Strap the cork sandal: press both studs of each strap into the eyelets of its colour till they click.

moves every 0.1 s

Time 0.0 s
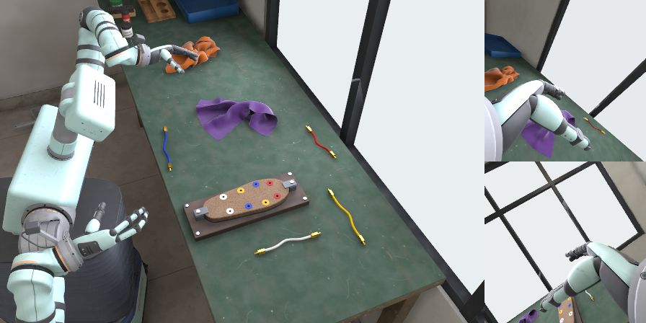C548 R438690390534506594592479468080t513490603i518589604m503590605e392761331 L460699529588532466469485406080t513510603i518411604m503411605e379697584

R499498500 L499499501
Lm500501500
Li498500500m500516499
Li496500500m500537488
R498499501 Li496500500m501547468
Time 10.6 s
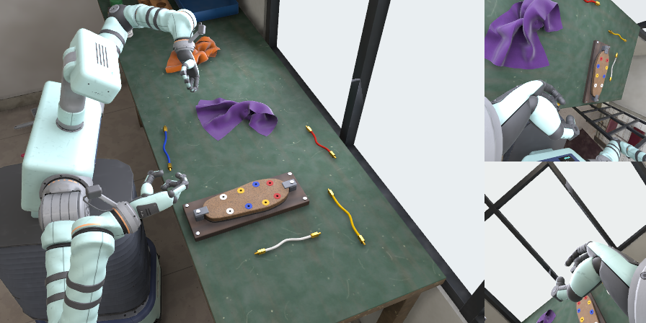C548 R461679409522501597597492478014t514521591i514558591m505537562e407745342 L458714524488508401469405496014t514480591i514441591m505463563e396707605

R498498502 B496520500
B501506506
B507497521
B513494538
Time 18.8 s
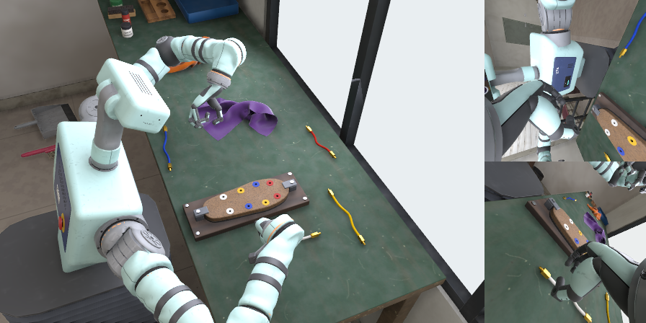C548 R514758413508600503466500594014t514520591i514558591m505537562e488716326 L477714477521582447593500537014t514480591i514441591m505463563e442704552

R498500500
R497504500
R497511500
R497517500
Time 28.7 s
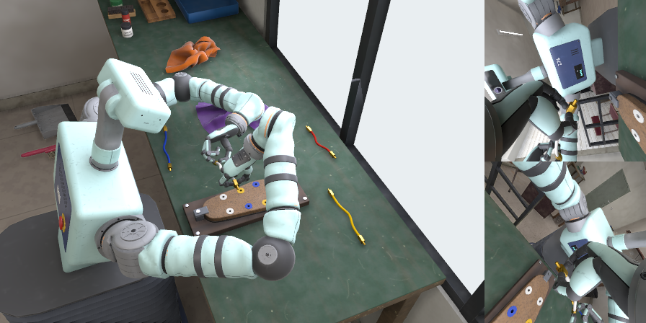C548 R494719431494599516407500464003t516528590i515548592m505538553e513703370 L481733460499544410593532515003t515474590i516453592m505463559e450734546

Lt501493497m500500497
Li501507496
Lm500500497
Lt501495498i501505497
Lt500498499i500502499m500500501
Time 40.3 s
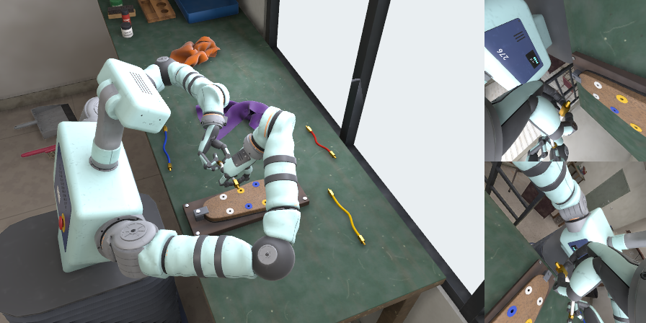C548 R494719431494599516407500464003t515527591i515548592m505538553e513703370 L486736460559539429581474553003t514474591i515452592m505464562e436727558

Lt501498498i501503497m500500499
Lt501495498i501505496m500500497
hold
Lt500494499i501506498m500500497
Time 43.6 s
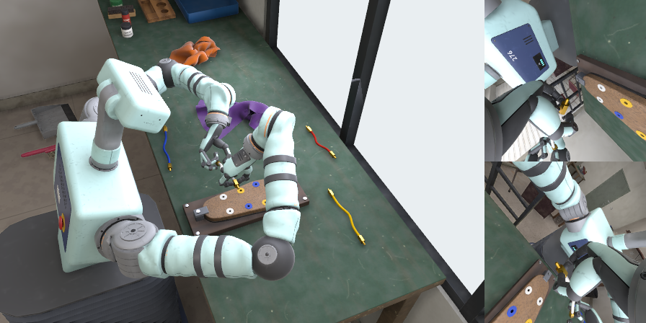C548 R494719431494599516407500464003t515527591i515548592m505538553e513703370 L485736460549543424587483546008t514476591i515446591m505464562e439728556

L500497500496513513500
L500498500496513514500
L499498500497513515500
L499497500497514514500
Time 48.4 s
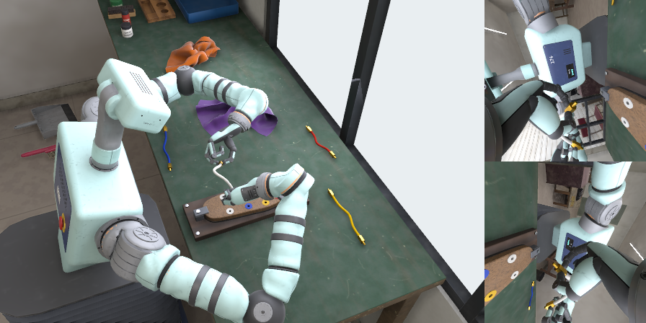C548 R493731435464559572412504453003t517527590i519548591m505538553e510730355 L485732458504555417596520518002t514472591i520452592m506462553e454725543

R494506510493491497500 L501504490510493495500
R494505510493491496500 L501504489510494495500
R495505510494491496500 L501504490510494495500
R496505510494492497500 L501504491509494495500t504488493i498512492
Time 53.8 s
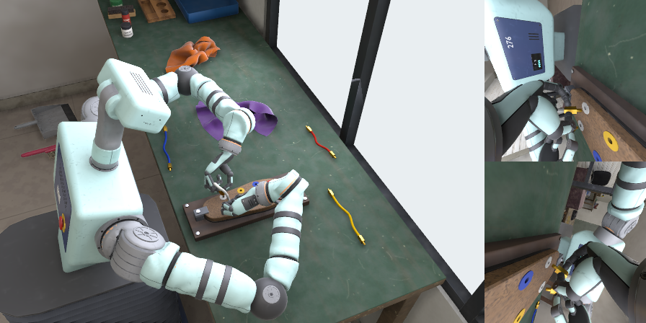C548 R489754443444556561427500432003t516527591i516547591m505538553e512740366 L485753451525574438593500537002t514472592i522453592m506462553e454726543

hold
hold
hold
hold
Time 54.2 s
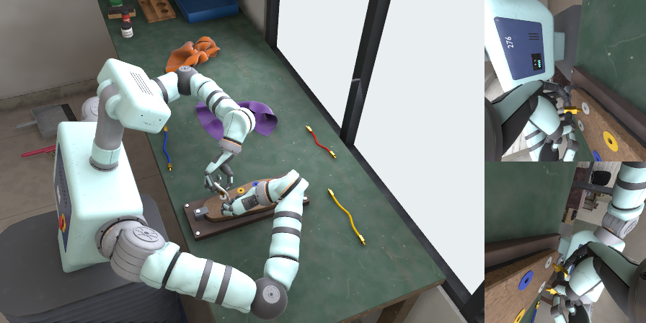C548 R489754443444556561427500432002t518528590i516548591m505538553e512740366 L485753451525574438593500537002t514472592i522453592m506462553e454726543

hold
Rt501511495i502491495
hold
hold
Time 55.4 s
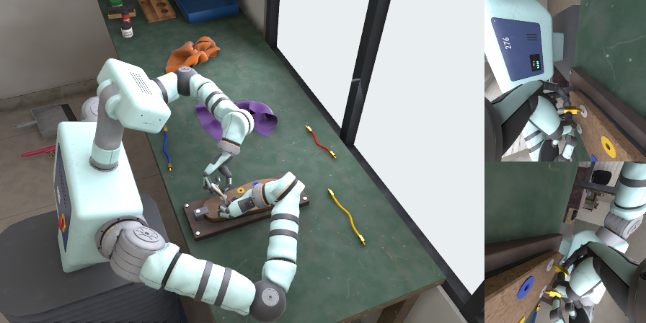C548 R487756443444556561427500432002t517528590i515548591m505538553e511741365 L484755452525574438593500537002t514472592i522453592m506462553e454726544

R500503500501500500500 L500503500
R502503499502501502500 L502502501
R504502498504501504500 L504501501
R505502497505500505500 L504500500
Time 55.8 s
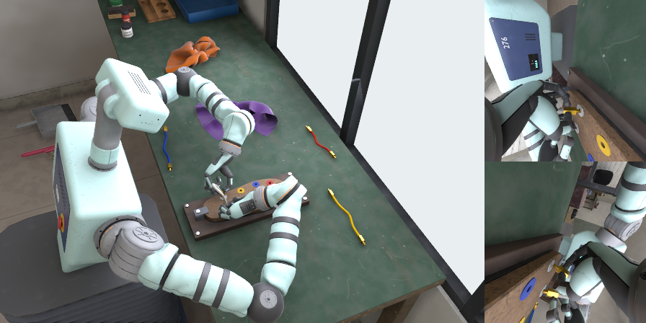C548 R487756442442551563426500432002t516528590i515548591m505538553e510742364 L485756452525574437593500537001t513472591i522454591m506462553e454727543

R505502497505500505500 L504500500
R505503498505500505500 L504501501
R504503498505500504500 L503501500
L501500499
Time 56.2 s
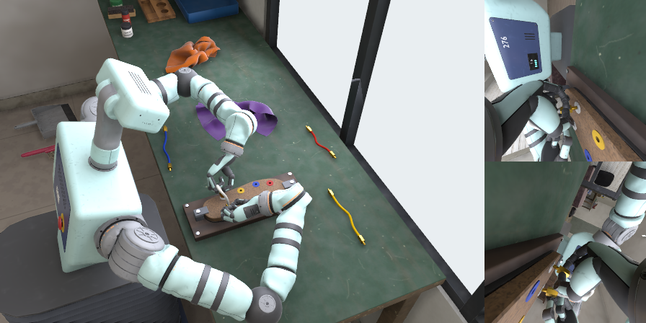C548 R489756441438542566427500432002t515528590i515549592m505538553e509744362 L486756452525574437593500537000t514466588i519459588m506462553e454727543

R501502500 Lt502493497i498505498
Lt501504503i497496504m500500502
Lt501502502i497497503m500501510
L500499500t501497499i498502500m500501508
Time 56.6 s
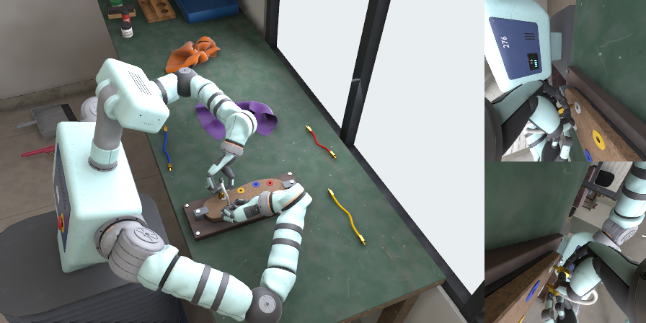C548 R489756441438542566427500432002t515528590i515549592m505538553e509744362 L486756452525574438593500537000t514468590i517456591m506464558e454727543

Lt502490495i501508495m500500502
Lt502489494i502509494m500500497
Lt502489495i502509495
L499498500t502490495i502508495
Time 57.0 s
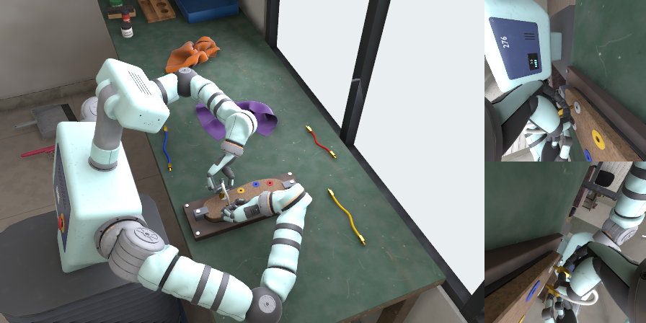C548 R489756441438542566427500432002t515528590i515549592m505538553e509744362 L486756452525574438593500537000t515466589i516458590m506463558e454727543

R501501500 L499497501t501497498i501501498m500500501
R501499500 L498493504t500508500i499489500m499499503
R500495500 L496487509t500514501i498483501
R500491500499501499500i503488493 L494481513501500501500m500500504
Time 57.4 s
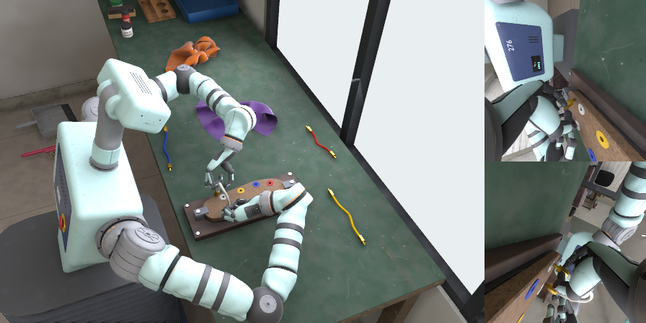C548 R489755442438542567427500432002t517528590i515548592m505538553e510744362 L486754454525574438593500537003t515472590i516449591m505463560e453726545

R499486499498502499500 L492473516t499509501i498489501m500500502
R498482498496504498500 L491467517502500501500t500503500m500501502
R499480497493507495500 L491464518503501501500t500501500i499498500m500500501
R500478496490509493500 L491462518503501501500i500502500
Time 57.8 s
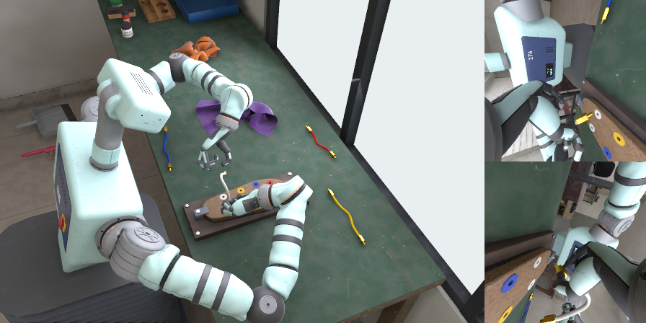C548 R490749441445549567422499437002t517528590i515548591m505538553e510740360 L483741462524576440593500537016t514480591i514439592m505464562e449717549

R501477495489510493500 L492461518503500501500
R501477495488511493500 L492461518503500502500e491475504
R501477495487511492500 L492461517503500502500
R501477495488511492500 L491462517503500501500
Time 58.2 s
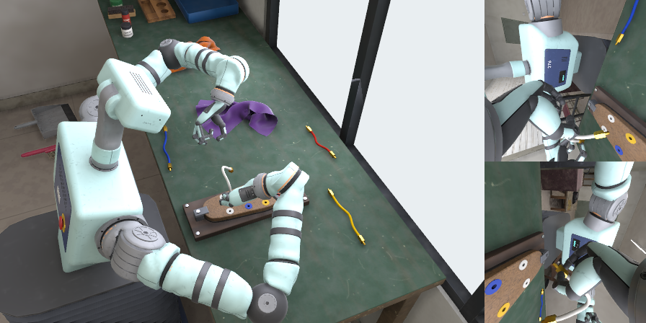C548 R491739438465569563412498453002t517528590i515548591m505538553e511731358 L479722471522580444593500537015t514480591i514441592m505463563e444706551

R501479496489510493500 L492465516503500501500
R501483497491509494500 L493471512503500501500
R500489498494505496500 L496481508
R499494499497502499500t499511494 L497490504
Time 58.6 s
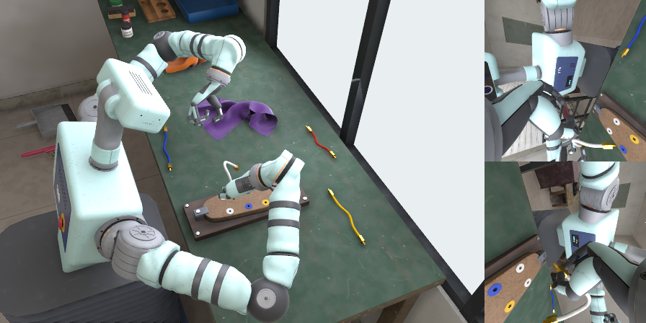C548 R492733437477579557407500462002t517528590i515548591m505538553e511724357 L477711476522582447593499537015t514480591i514441592m505463563e441700552

R499497500499501500500
hold
hold
hold
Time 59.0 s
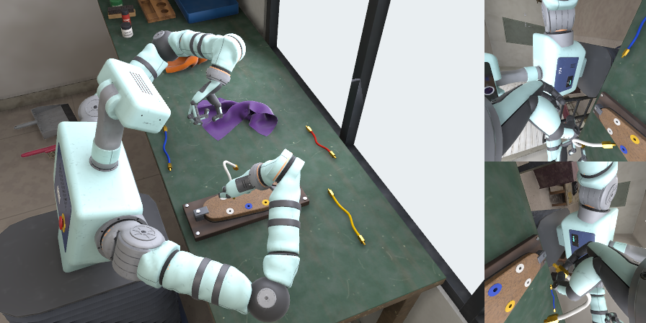C548 R492733437477579557407500463002t517528590i515548592m505538553e511724358 L477711477522582447593500537015t514480591i514441592m505463563e441699552

hold
L499499500
hold
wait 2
L500500499499501500500t499504500i499496500
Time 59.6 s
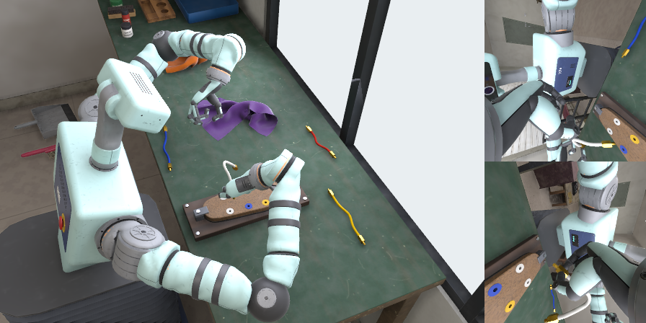C548 R492733437477579557407500463002t517528590i515548592m505538553e511724358 L477711477522582447593500537015t514480591i514441592m505463563e441699552

L502503498497503498500t499506500i499495500
L506510496492505495500
L510515494488508493500
L513519492485510491500t500501500i500499500
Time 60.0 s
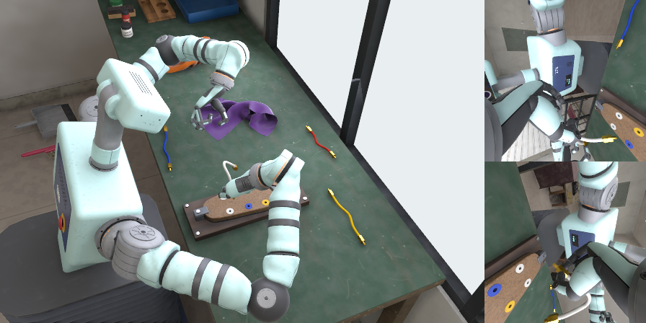C548 R492733437477579557407500463002t517528590i515548592m505538553e511724358 L479714475522576439595498531022t513485591i513437592m505463563e443705552

L515521491484510489500
L515522491483511489500
L515522491483511489500
L515522491483511489500
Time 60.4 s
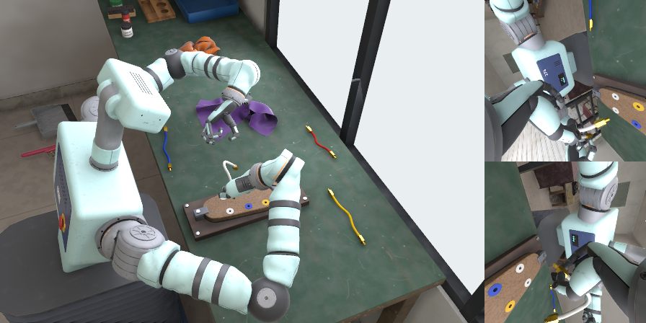C548 R492733437477579557407500463002t517528590i515548592m505538553e511724358 L487725470519552416598488515023t514486591i513436592m505463563e447717550

L515521490484510490500
L513519488487508491500
L510516485490507493500
L506511484494504496500
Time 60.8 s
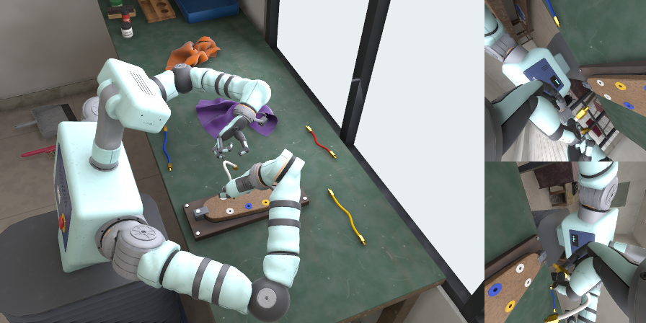C548 R492733437477579557407500463002t517528590i515548592m505538553e511724358 L493732465513533406597479506023t514486591i513436592m505463563e452727545

L503507484497501498500t500497500i500503500
L501504486t500495500i500505500
Rt498511495 L500502490i501505500
L499500494i501505500
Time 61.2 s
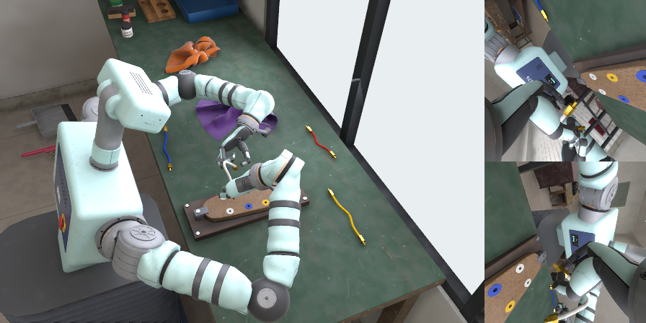C548 R492733437477579557407500463002t516528590i515548592m505538553e511724358 L494736458511528405597476504017t514482591i514440592m505463563e455729542

L499499497t501498500i501505500
Lt501498500i501505500
Lt500497500i500505500
Lt500497500i500505500
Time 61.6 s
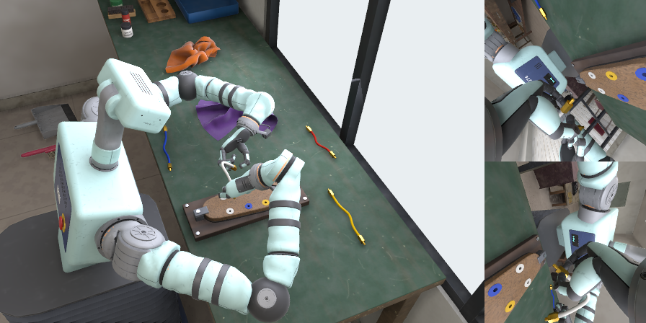C548 R492733437477579557407500463002t515528591i515548592m505538553e511724358 L494736457511528405597476504012t514479591i515446592m505463563e455729541

Lt500497500i500505500
Lt501497500i501505500
Lt501496500i501505500
Lt500496500i500505500
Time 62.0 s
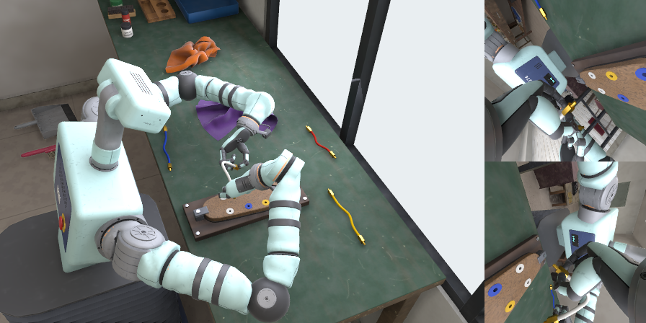C548 R492733437477579557407500463002t515528591i515548592m505538553e511724358 L494736457511528405597476505005t515475591i516452592m505463563e455729541

Lt500500499i500501500
Lt500499498i501502498m500500499
Lt500496497i501505496m500500497
Lt500494497i501506496
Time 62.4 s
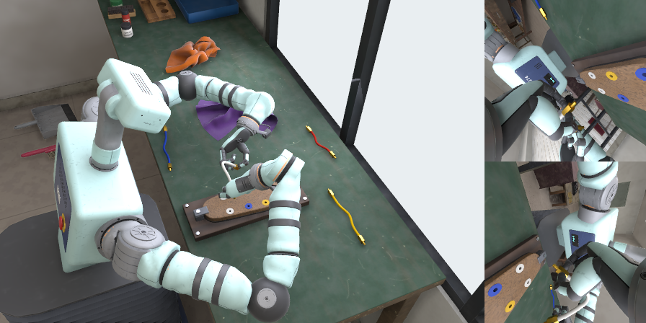C548 R492733437477579557407500463002t515528591i515548592m505538553e511724358 L494736457511528405597476505004t515474590i516453591m505463562e455729541

Lm500500497
Lt501495499i501506498m500500497
hold
Li501506497m500500497
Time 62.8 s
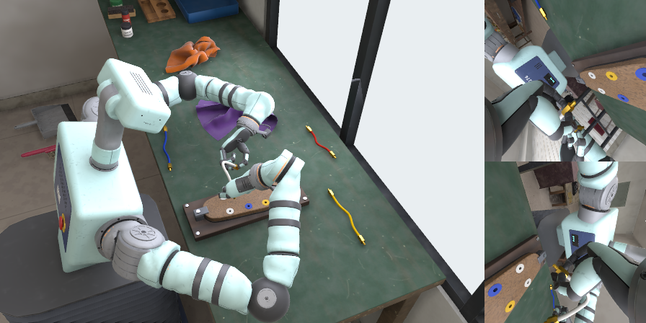C548 R492733437477579557407500463002t515528591i515548592m505538553e511724358 L494736457511528405597476505003t515474590i516453592m505463558e455729541

hold
hold
Lm500500498
hold
Lt501492496i502508495m500500498
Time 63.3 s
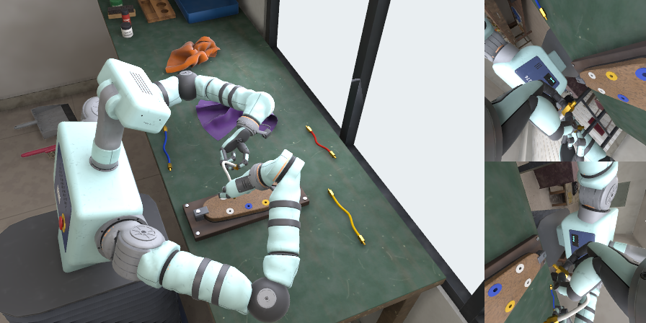C548 R492733437477579557407500463002t515528591i515548592m505538553e511724358 L494736457511528405597476505003t515474590i516454592m505463555e455729541

R499499500500499500500 L498499499501499501500t501488494i502511493m500499498
R498499501501497500500 L497498498504498502500i502511493
R497500503501495500500 L495498496507495504500t501488495i501512493
R497501504501493501500 L493498495509492507500
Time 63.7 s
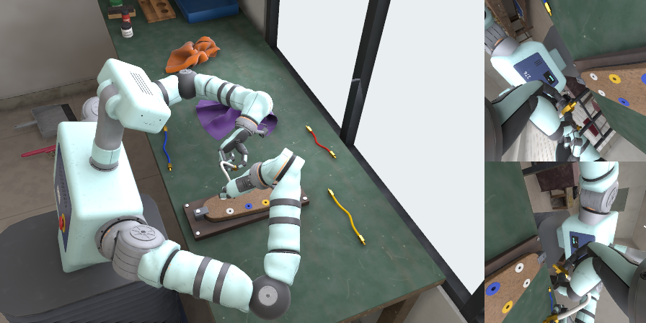C548 R492733437474578557409500458002t515528591i515548592m505538553e512724359 L493736456515536408598481508002t514473590i516454591m505462553e455728542

R497502505502492501500 L491498494511491508500
R497502506502491501500 L491498493512491509500
R497502505502490501500 L491497493512490509500
R497502505502490501500 L491498493512490509500
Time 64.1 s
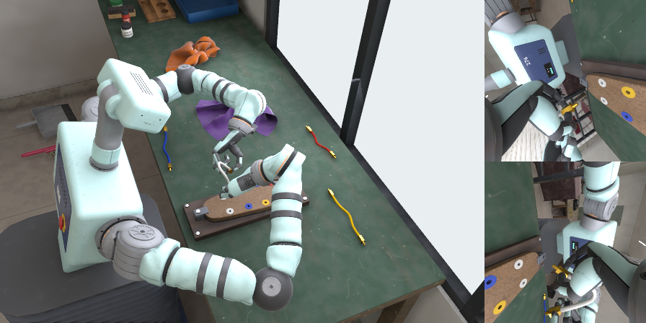C548 R491735440464576555416500445002t515528591i515548592m505538553e513725364 L490736454522554419597491520002t514473590i516454591m505462553e455724543

R496502506502491501500 L492498493512490509500
R496502506502491501500 L492498493512490509500
R497502505502492500500 L492498493511491508500
R497501504501493500500 L494498494509493506500
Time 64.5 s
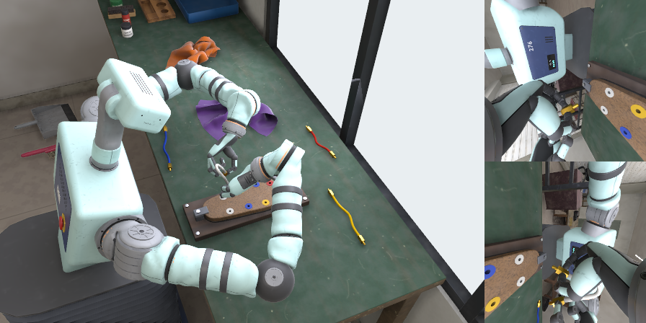C548 R490736442456573552424501435002t514528591i515548592m505538553e515725369 L488737451525570433594499533002t514473590i516454591m505462553e455719542

L496498496505495504500
R498499501500498500500 L497498498503498502500
L498499499
Rt502511493
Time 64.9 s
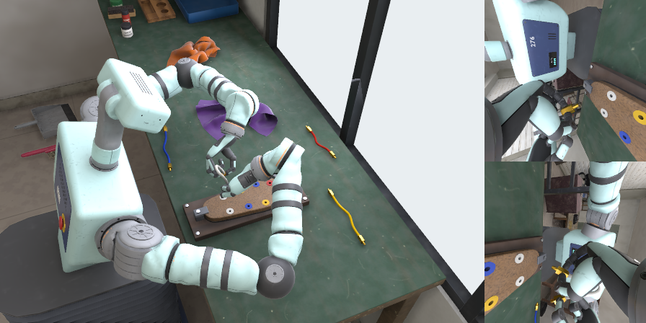C548 R490736442454573550426500432003t514527591i515548592m505538553e515724370 L487737451525573436593500536002t514473590i516454591m505462553e456717541

hold
hold
hold
hold
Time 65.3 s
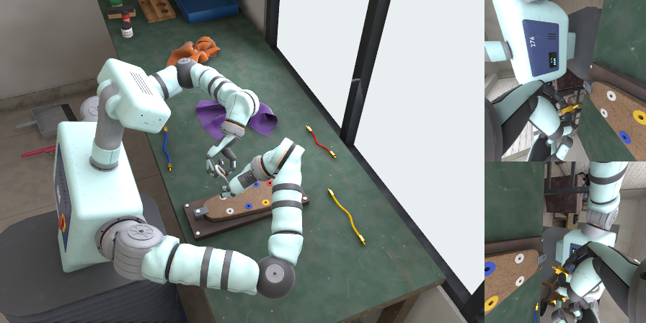C548 R490736442454573550426500432003t514527590i515548592m505538553e515724370 L487737451525573436593500536002t514473590i516454591m505462553e456717541

R498500500 L499500500
R499502501500500500500 L499502500
R499506501501500501500 L499505499499499500500t503488495
R498509500502500502500 L499509499497499499500
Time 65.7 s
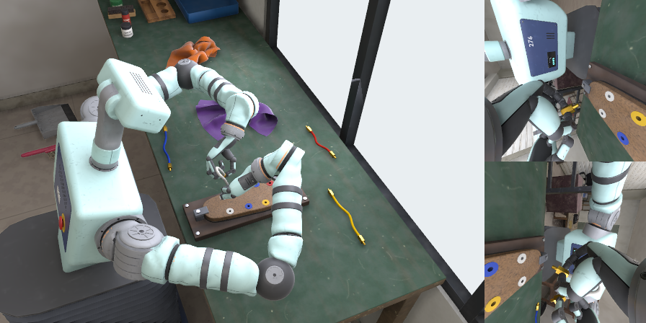C548 R490739442453572551426500432003t514527590i515548592m505538553e515725370 L487739451525572435593500537002t514473590i516454591m505462553e456718541

R498511500503500503500 L499512500496500498500
R499512500505500504500 L498513500495500498500
R499513500505500504500 L498513500494500497500
R498513500505501505500 L499513500493500497500
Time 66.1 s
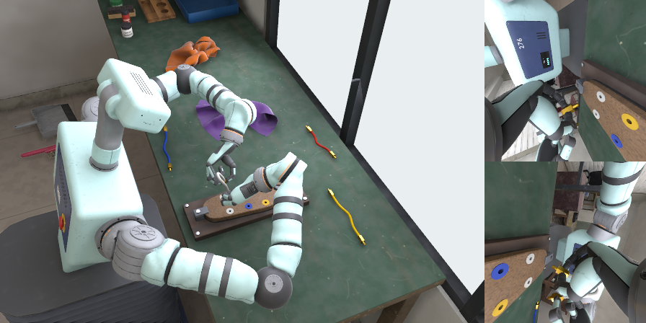C548 R490744442450566556426501432003t515527590i515548592m505538553e514731368 L487744451527566430593500536002t515473590i516454591m505462553e454725544

R498513500505500505500 L499513500493500497500
R499513500505500504500 L499513499494500497500
R499512501504500504500 L499512500495500498500
R499511501503500503500 L499511500496500499500
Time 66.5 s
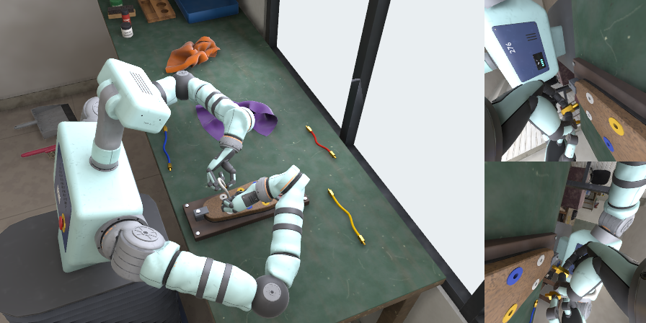C548 R490751443445557561426500432003t515527590i515548592m505538553e512736365 L487751451530557424593500536002t515473590i516454591m505462553e451732545

R498508500 L499508500498500499500
R498505500501500500500 L499505499499500499500
R499503500 L498503499
R499501500 L499502500
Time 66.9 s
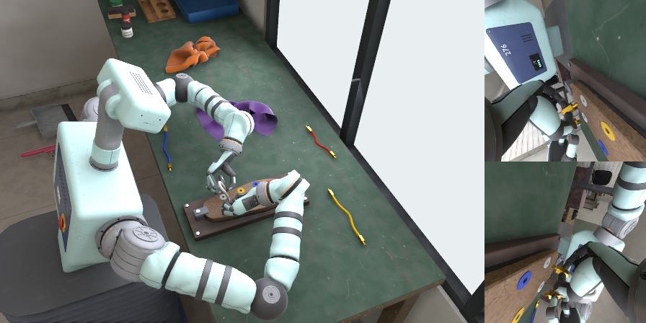C548 R489753443444556562426501432003t515527590i515548592m505538553e512738365 L487753450530556423593500536002t515473590i516454591m505462553e450735546

L499500500
hold
hold
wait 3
R498500500 L498500498
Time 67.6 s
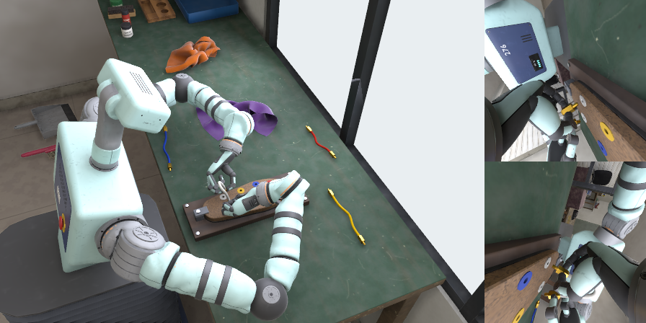C548 R489753443444556561426501432003t515527590i515548592m505538553e512738365 L487753450530556423593500536002t515473590i516454591m505462553e450735546

R497500500 L498501496
R497500500t502511495i502490494 L497501495
R497500500 L497501495
R497500500
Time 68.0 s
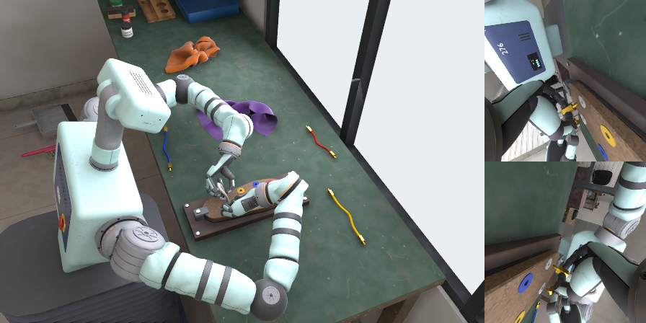C548 R489754443444556561426501432003t515527590i515548592m505538553e512739364 L486754449530556423593500536002t515473590i516454591m505462553e450736545

hold
hold
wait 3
R499501500 L499501499
R499503500 L499504499
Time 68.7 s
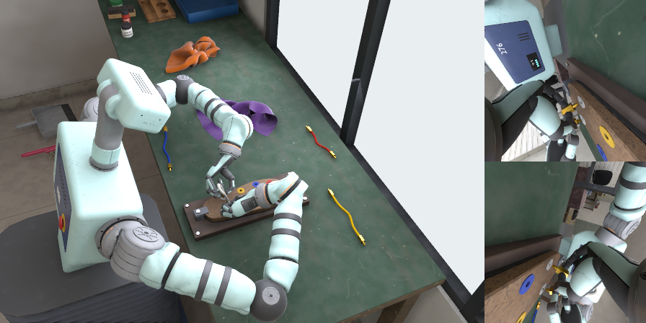C548 R489755443444556562426501432003t515527590i515548592m505538553e511739364 L486755449530556423593500536002t515473590i516454591m505462553e450736545

R498503500 L499504499
R498503500 L499503500
R500502499501500501500 L498502502498500499500
R501501498502500502500 L498501504496500498500
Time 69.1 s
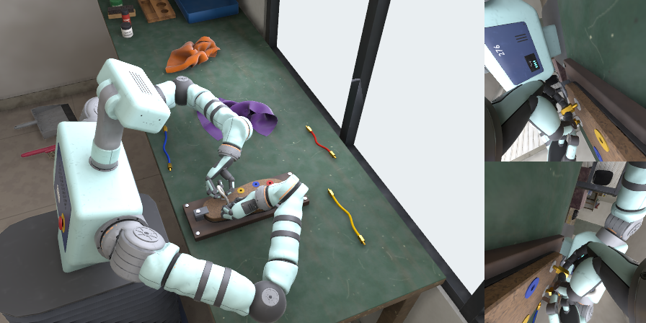C548 R489756442444554562426501432003t515527590i515548591m505538553e511740364 L486757449531554421593500536002t514473590i516454591m505462553e450738545

R501500498503500503500 L499500505494500498500
R502500498503500503500 L499500505493500497500
R502501498503500503500 L499500505493500497500
R501501499502500503500 L499501504494500498500
